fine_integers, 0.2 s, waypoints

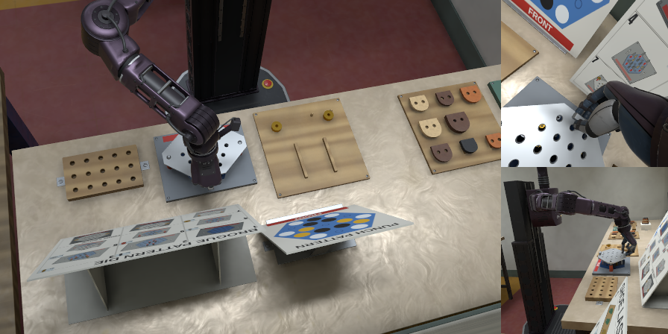R 523 -229 879, -40 7 -91, 91 -4 -41, 7, tips 13 29 105, 20 48 106, 4 49 105, -9 36 47, -18 35 43. Base. Camera 964 -362 1908, -38 20 -90, 29 95 9
52320,-22887,87892,-20209,-19092,3513,683,1256,2885,10460,1996,4774,10569,436,4882,10535,-860,3617,4695,-1831,3546,4276,0,0,0

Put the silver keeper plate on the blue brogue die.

52275,-22813,87595,-20173,-19065,3564,0,1451,4889,9639,1802,3977,10239,418,4159,10212,-889,3558,4674,-1785,3500,4315,11,11,2
